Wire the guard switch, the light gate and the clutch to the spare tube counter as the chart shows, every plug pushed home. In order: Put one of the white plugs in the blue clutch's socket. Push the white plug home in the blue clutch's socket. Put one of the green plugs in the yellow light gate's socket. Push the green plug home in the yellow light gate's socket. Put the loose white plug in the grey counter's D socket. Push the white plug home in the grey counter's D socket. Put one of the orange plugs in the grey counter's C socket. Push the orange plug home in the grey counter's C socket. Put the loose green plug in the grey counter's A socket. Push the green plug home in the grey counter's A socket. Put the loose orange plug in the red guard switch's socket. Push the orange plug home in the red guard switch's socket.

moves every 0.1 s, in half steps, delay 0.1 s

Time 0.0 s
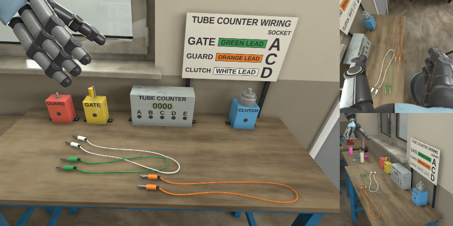C533 R455530356571570505503505400152t500408676i530590678m500590678r470590678e402385289

hold
B504500495
B514500483
B529499466
R507504504 B541498450
B550497440
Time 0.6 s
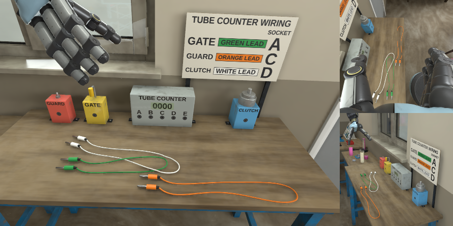C533 R467530358571570501496505400152t500408676i530590678m500590678r470590678e408385294

B554497436
R501498498 B553497438
B547498444
B537498455
B524499471
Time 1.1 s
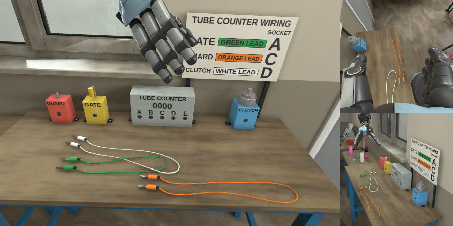C533 R510531363569571486475504403152t500408676i530590678m500590678r470590678e438385312

hold
R492498498
hold
hold
hold
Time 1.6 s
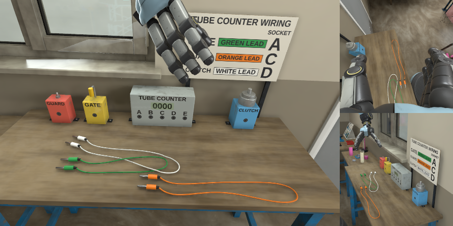C533 R516530362569570483472505404152t500408676i530590678m500590678r470590678e445385315

hold
hold
hold
R502500501
hold
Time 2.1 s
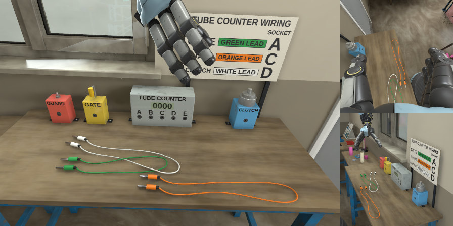C533 R516530362569570483472505404152t500408676i530590678m500590678r470590678e445385315

hold
Ri500504499r500504499
Ri500514494r500514494
Ri500522488r500522488
Ri500520488r500520488
Ri500516489r500516489
Ri500513490r500513490
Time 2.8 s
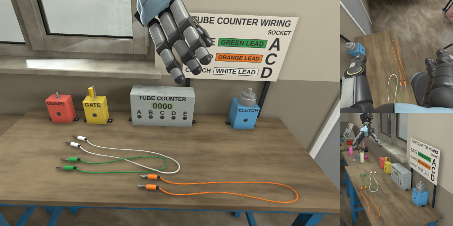C533 R516530362569570483472505404152t500407676i530611668m500590678r470611668e445385315

Ri500510492r500510492
hold
Rt500501500
R495502502502498501500t500504500m500496500
R488506503504498502500t500507500m500493500
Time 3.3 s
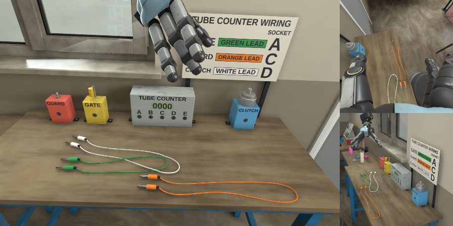C533 R516530362569570483472505404152t500408676i530624657m500590678r470624657e445385315

R477510507507494503500t500509500m500490500
R467516513510492507500t500510500m500490500
R455522516513490511500t500510499m500490499
R444528519516490512500t500508499m500490499
R438534523519488516500t500506500m500490500
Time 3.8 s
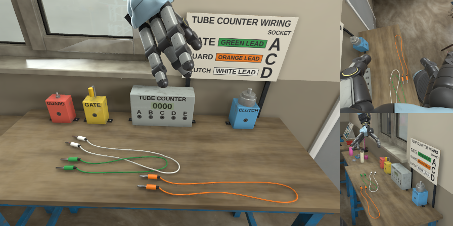C533 R509534365567574492477510403131t500421676i530624657m500575678r470624657e443384314

R435536524518488518500t500506500m500490500
R438538523517490519500t500507500m500489500
R438542523516490521500t500508500m500489500
R437544525514492522500t500508500m500489500
R437544525513492524500t500508500m500489500
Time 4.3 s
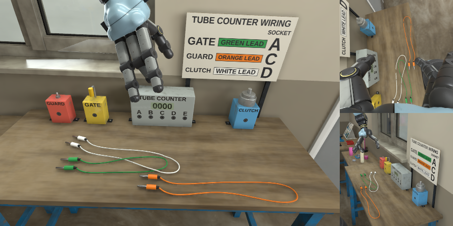C533 R493544371555583509483522404105t500431676i530624657m500559678r470624657e441383314

R437544525512494526500t500509500m500489497
R439546524510494525500t500509500m500489492
R441548525507496526500t500509500m500489487
R441550525507496526500t500509500m500490486
R442550523505498527500t500509499m500490490
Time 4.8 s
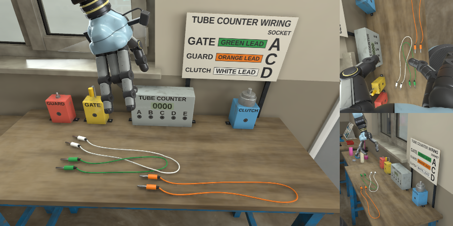C533 R476556378537591520483527405074t500442676i530624657m500540670r470624657e442387319

R442550523505498527500t500509495m500490495
R443552526503498526500t500510490m500491499
R444554524502500528500t500511486m500495500
R444554524500500527500t500510486m500496500
R446554525500500527500t500510491e553544537
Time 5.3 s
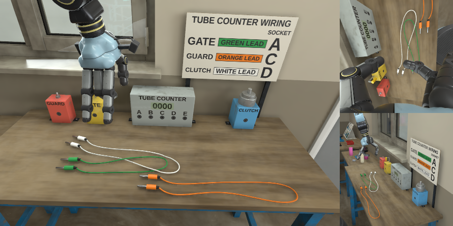C533 R461569384515596523477526406044t500459667i530624657m500526660r470624657e446394329

R448556526499500526500t500508496e572550535
R450556525498500528500t500507499e592558529
R448558524496500527500t500506500e608568526
R448558524496500527500e624582520
R448560524496502527500e630596516
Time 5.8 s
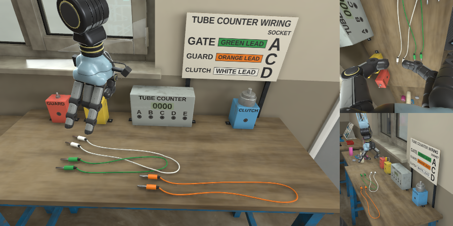C533 R446584390494598520472518406029t500471657i530624657m500524660r470624657e464408338

R448560524496502527500e627606513
R448560524495500524500e611612514
R448560524493500523500e590614517
R451560523493500523500e578614513
R455556520494500522500
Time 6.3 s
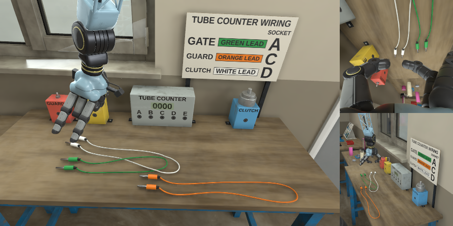C533 R432599396474595515468506405027t500473657i530624657m500524660r470624657e491434342

R461550517495500520500
R466546515494500517500
R469542514495500515500
R472536513496500513500
R475530510497500510500
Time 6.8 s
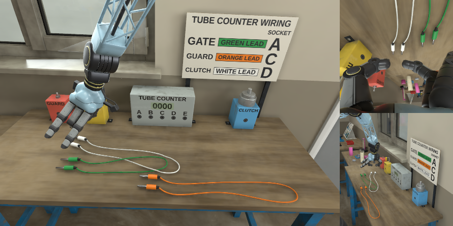C533 R422612401459591509468495405027t500473657i530624657m500524660r470624657e506461344

R481526506497500507500
R486520506497500505500
R491514505497500505500
R494508504
hold
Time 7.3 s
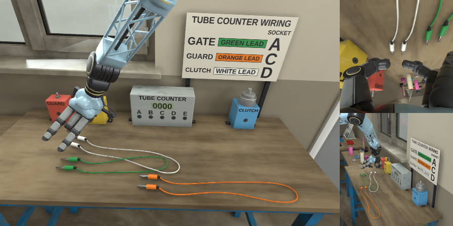C533 R417618403453588506469490405027t500473657i530624657m500524660r470624657e509474344

hold
hold
R501518503
R500536509500498500500
R498552513500496500500
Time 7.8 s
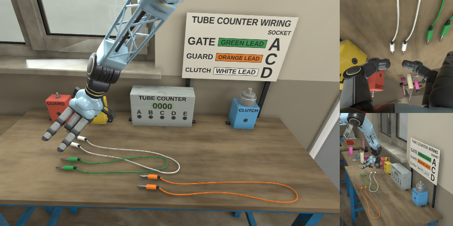C533 R417619403453588506469490406027t500473657i530624657m500524660r470624657e509476344

R500552513
R501546507
R501536503
R502530501
R501524498
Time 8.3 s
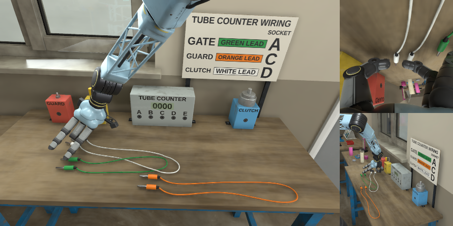C533 R416631405453588505471490405027t500473657i530624657m500524660r470624657e509488346

R501514498
R500506500i500499501
Rm500501501
hold
Rm500502501
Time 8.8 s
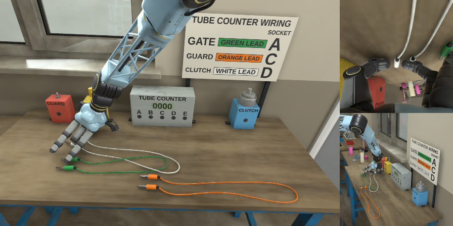C533 R417634405453588505471489405026t500474658i530625657m500523659r470624657e508490347

Rt500501500i500500499m500500501
Rt500505500m500496501
hold
Rt500504500i500501499m500496501
Rt500503500m500496500
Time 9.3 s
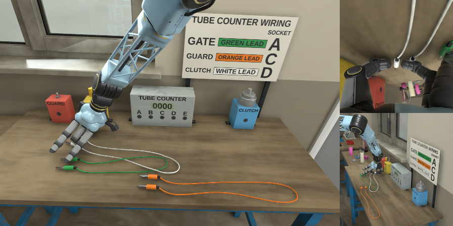C533 R417634405453588504471489405020t500477658i530624658m500520660r470624657e508491347

Rt500503500m500496500
Rt500503500m500496500
Rt500504500m500496501
Rt500504500m500496501
Rt500504500m500501501
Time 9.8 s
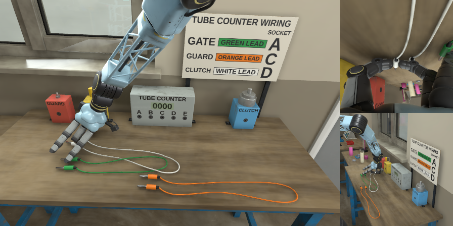C533 R417634405453588504471489405010t500481658i530624658m500514659r470624657e508491347

Rt500500499m500499500
Rt500501498i500499500m500495497r500499501
R500502500t500502498i500498502m500493497r500498502
R500492500m500495498r500497502
R499480502i500498502m500495498r500497502
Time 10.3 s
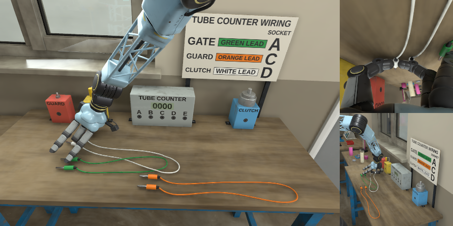C533 R417634405453588504471489405008t500482658i530623658m500513659r470624658e508491347

R499464502t500504498i500498502m500494497r500498502
R500452500i500497502m500493497r500495504
R503450499502498501500t500505498i500496503m500493497r500493506
R503458499i500495504m500492496
R500474500t500506497i500492506m500491495r500495503
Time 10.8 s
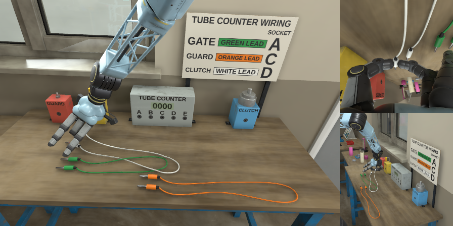C533 R417625405453588505471490405007t500482658i530619662m500513660r470617664e509483346

Rt500507497i500492506m500490495r500498501
Rt500507496m500489494r500498501
R500500500t500508496i500495503m500488494r500493504
R504498500500502500500
R525488499501506498500t500509495i500496502m500486492r500492505
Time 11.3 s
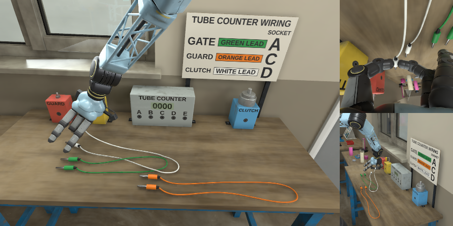C533 R417622405452588505471490405007t500483658i530609669m500513660r470611668e510481345

R552474498501510498500t500510495i500494503m500485492r500492505
R581462497501516498500i500493504r500492504
R597458496501520498500i500493504
R609464500502520496500t500510494i500494503m500485491r500496502
R610472498502520496500r500497501
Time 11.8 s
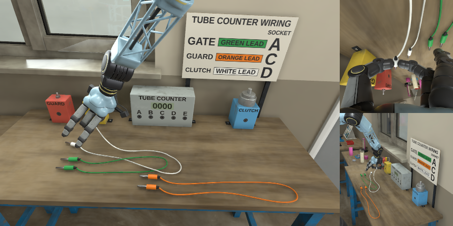C533 R432615405455589511461492408007t500483659i530600674m500513661r470598675e517472336

R614484498502522496500
R616490499502524496500i500497501
R616496499502524496500
R616500499502524496500
R616500499503522495500
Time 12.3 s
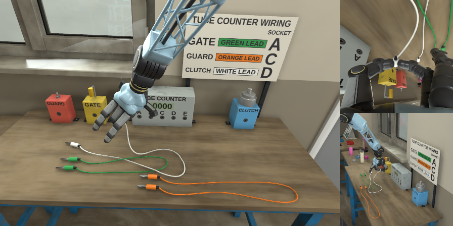C533 R461611405461590521443495418007t500483659i530595676m500513661r470595676e527466321

R616500499503522495500
R614500498503524495500
R614500498502524496500
R615500500502524496500
R615500500503524495500
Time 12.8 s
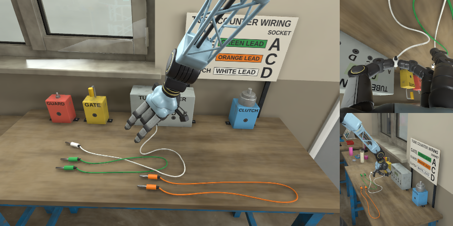C533 R491611405469590530428498431007t500483659i530594676m500513661r470595676e534465308

R614500500504524495500
R614498498504522495500m500483490
R617500497503522495500m500485491
R616500499503524495500
R614502500502524496500m500483490
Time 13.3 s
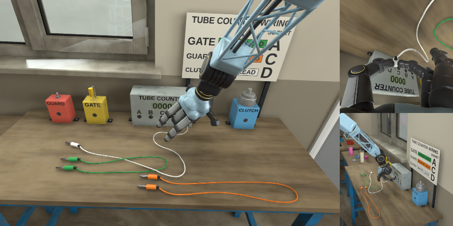C533 R521611405479590537415502447007t500483659i530594676m500513661r470595676e539466297

R614500499502524496500
R616500499503524495500m500485491
R614500500503524495500t500511493m500483490
R614500499503524495500t500513492m500480488
R614502500503524495500t500514491m500478485
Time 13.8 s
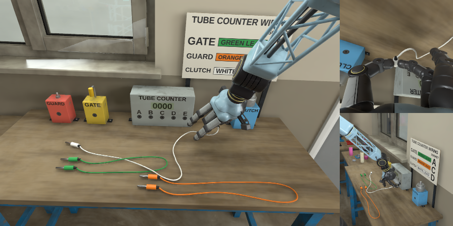C533 R550611405490590542406506466007t500483659i530594676m500513661r470595676e542471291

R610508502503524495500t500513492m500480487r500499501
R601518507503524495500t500514490m500478485
R589532514503526495500t500516489m500475483
R577544520503526493500t500518488m500473481
R557548521503524493500t500520486m500470478
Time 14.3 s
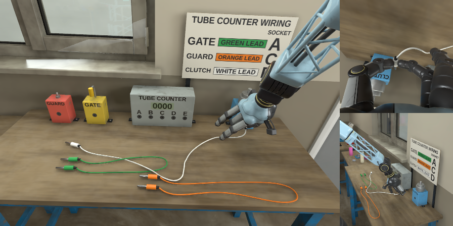C533 R578614406502589545401509487007t500483659i530594676m500513661r470594677e543479292

R540544519503518495500
R519526511502512496500t500521486
R506510505m500470478
hold
R497500501t500519488i500499501m500473482r500499500
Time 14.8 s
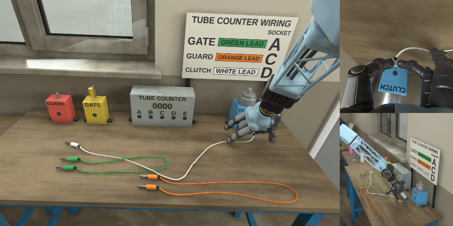C533 R587623409511588545401512500006t500483659i530594676m500512660r470594677e541486300

Rt500515490i500495502m500478486r500496502
Rt500512493m500483491r500495502
Ri500498501m500484491r500499500
Ri500502499r500502499
R500498509500502500500
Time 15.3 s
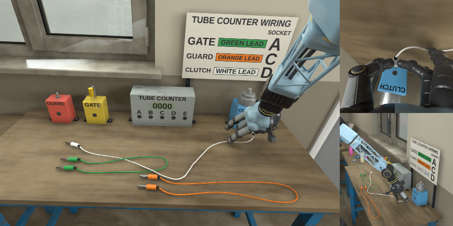C533 R587623409511588545401512500006t500483660i530590678m500512661r470590678e541485300

R500496522500506500500
R500496533500508500500i500502499r500502499
R498498532
R499498524501504498500
R500498518
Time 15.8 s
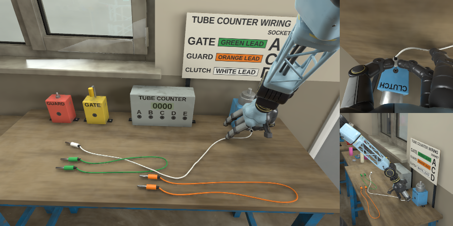C533 R587622415513588545401512504006t500483660i530593677m500512661r470593677e538486305

R500498518500500500500
R501500516500496500500
R502500514500496500500
R499502515500496500500
R500500513500496500500
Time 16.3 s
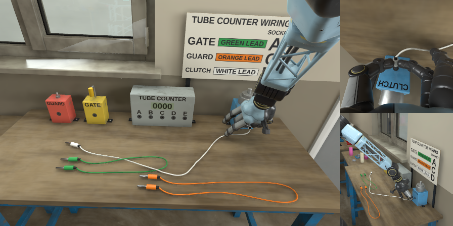C533 R587622419513588545401512504006t500483660i530594676m500512661r470594677e537488308

hold
Rt500513492i500501500m500480488r500501500
Rt500515490m500477486
Rt500517488m500475483
Rt500519487m500472481
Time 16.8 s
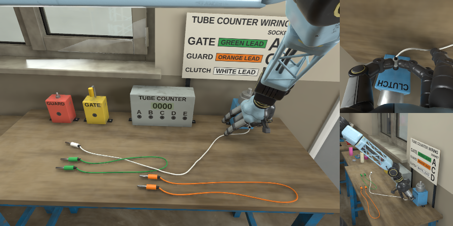C533 R587622421512588545401512502006t500483660i530595676m500513661r470595676e537490308

Rt500517489i500503499m500475483r500503498
Rt500509493i500514492m500486491r500514492
Rt500500497i500523486m500501497r500521487
Rt500496499i500520487m500506499r500521487
Rt500496499i500517487m500507500r500515490
Rr500510492
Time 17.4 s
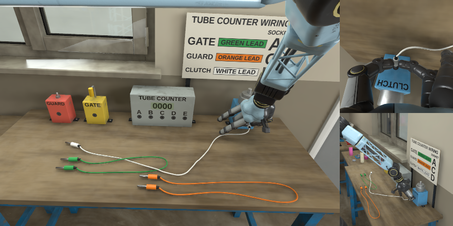C533 R587622421512588546401512502011t500481658i530617663m500516659r470618663e537490308

Rm500502500
hold
R499500493500494500500
R498502481502484501500
R501508476503480499500
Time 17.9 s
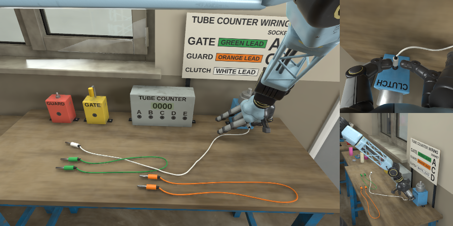C533 R587622420511588546401512499016t500479658i530624657m500519660r470623659e538490308

R501514480503482499500
R498512490502488501500
R498508495
hold
hold
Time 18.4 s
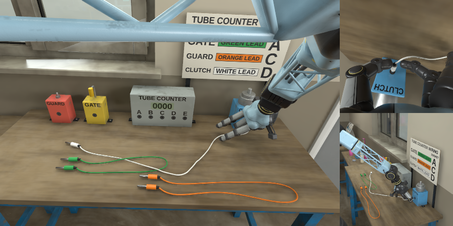C533 R587625416505588548401512488016t500479658i530624657m500519660r470623659e541496300

hold
hold
Rt500503500m500498500
Rt500506500m500495500
hold
Rt500501500m500495500
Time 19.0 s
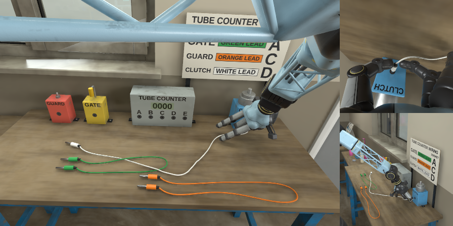C533 R587625417505588548401512488011t500482658i530624657m500516660r470623659e541496299

Rt500499499m500495500
Rm500495500
Rm500494499
Rm500494499
Rm500494499
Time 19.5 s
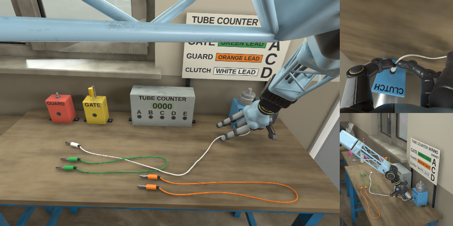C533 R587625416505588548401512489008t500480659i530624657m500511660r470623659e541496299

Rm500494500
Rt500502499m500499499
Rt500508497i500497503m500492495r500500499
R501500503t500514493i500494505m500482488r500497502
R500500509t500520488i500493506m500474481r500494505
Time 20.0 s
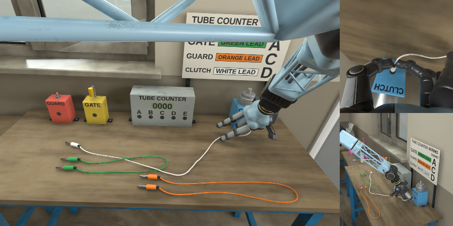C533 R587625416505588548401512489003t500481659i530623658m500507659r470621661e541496299

R499500515t500520487i500492506m500473480r500494505
R497498521t500520487i500492506r500495503
R496498527t500519488i500492506m500474482r500496503
R495496533i500492505r500496502
R494496539i500492505m500474483r500494504
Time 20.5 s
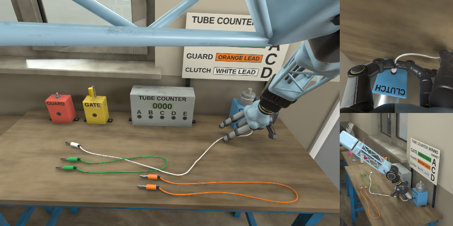C533 R588625417506588547401512489000t500484657i530611667m500506657r470611668e541498301

R494496546i500492505r500496503
R493494552i500492505r500495503
R491494551i500492504m500474484r500498501
Ri500494503r500500499
Ri500495502r500499500
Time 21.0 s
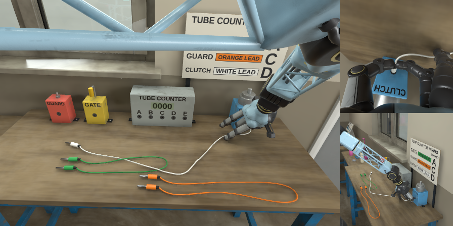C533 R587625420506587548401512490000t500484657i530600674m500507657r470604673e540499302

Ri500495502r500496502
R497494521t500518489i500496502r500495503
R498494513t500512493i500504498m500483490r500503498
R499494502t500499499i500512494m500502499r500515491
R498494495t500491500i500516490m500516503r500516489
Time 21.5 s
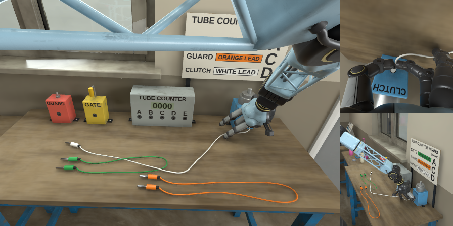C533 R587625422505588548401512489000t500483658i530600674m500507657r470603673e539500304

R498494490t500490500i500516489m500519503r500514490
R502490483t500491500i500515489m500517503
R504484478t500495500i500511492m500507501r500507494
R502460468t500499500i500506495m500501500r500505496
R494438462500498500500i500502498m500498500r500505496
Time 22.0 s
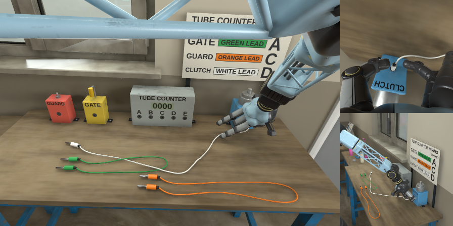C533 R587622418505588548401512488030t500473657i530623658m500526660r470620662e540496301

R467434453499492502500
R438452445496484503500i500503497r500503497
R411472446496476503500
R396484454495470502500r500503497
R387494463494468504500i500504496
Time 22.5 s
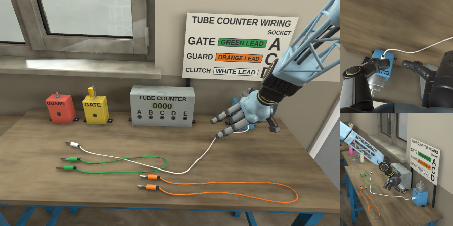C533 R574610405500588547403512477027t500473658i530622660m500524660r470622660e544477289

R385498471494468504500
R383502475496468505500
R383502479496468505500
R383504481496468505500
R382502483494468504500
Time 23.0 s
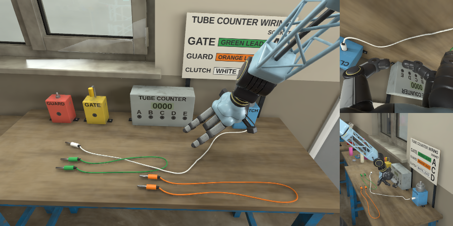C533 R544610398486590541413509451027t500473658i530622659m500524660r470622660e544470285

R382502483494468504500
R383500481494466504500
R384502482496468505500
R384502482496468505500
R383502481494468504500
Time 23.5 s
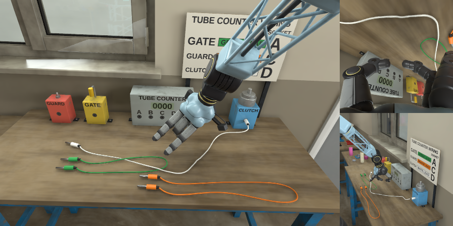C533 R514610393474591532430505429027t500473658i530622659m500524660r470622660e542466289

R384502482494468504500
R384502482495468502500
R385502480495468502500
R383500481494468504500
R384500482494468504500
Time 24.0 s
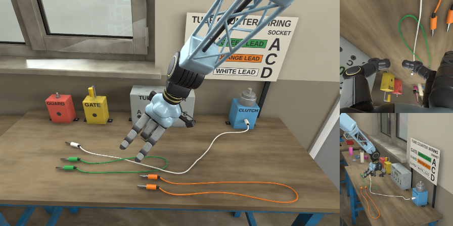C533 R484611388466592519453501412027t500473658i530622659m500524660r470622660e538464299

R384502482496468505500
R384502482496468503500
R383502481495470502500
R384502482495470502500
R384508482494470504500
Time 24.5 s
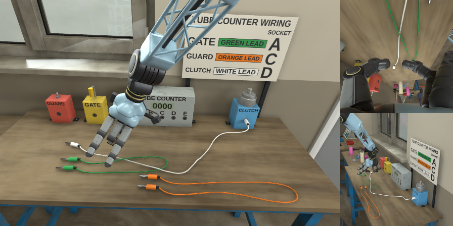C533 R454612383460592505479496402027t500473658i530622659m500524660r470622660e531465314

R387514481495470502500
R388526479496472503500
R392536479496474503500
R414538481496480503500
R440530486497486501500
